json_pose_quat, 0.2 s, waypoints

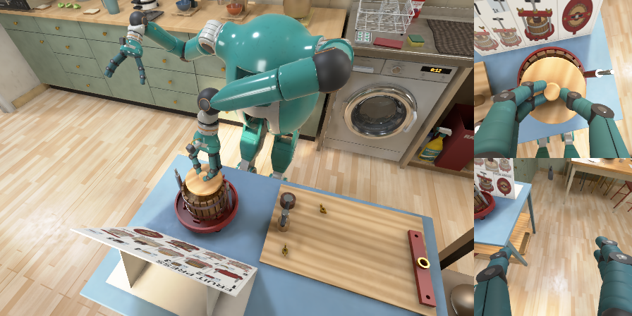R 286 -516 1064, 75 11 -65, 27 -95 16, 126, tips 0 -75 146, 12 74 147, -12 74 147. L 510 -2 967, 33 -5 -94, -12 -99 1, 18, tips 0 18 145, 12 -18 146, -12 -17 146. Base. Camera 893 357 1581, -58 -35 -73, -47 88 -5
{"right": {"position": [0.286, -0.516, 1.064], "rotation": [0.014, 0.894, 0.160, 0.419], "gripper": 0.126, "thumb": [0.000, -0.075, 0.146], "index": [0.012, 0.074, 0.147], "middle": [-0.012, 0.074, 0.147]}, "left": {"position": [0.510, -0.002, 0.967], "rotation": [0.013, 0.984, -0.061, 0.168], "gripper": 0.018, "thumb": [0.000, 0.018, 0.145], "index": [0.012, -0.018, 0.146], "middle": [-0.012, -0.017, 0.146]}, "base": [0.000, 0.000, 0.000]}

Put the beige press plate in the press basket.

{"left": {"position": [0.516, -0.003, 0.961], "gripper": 0.003, "thumb": [0.000, -0.005, 0.134], "index": [0.012, 0.004, 0.137], "middle": [-0.012, 0.001, 0.139]}, "base": [0.000, 0.000, -0.001]}
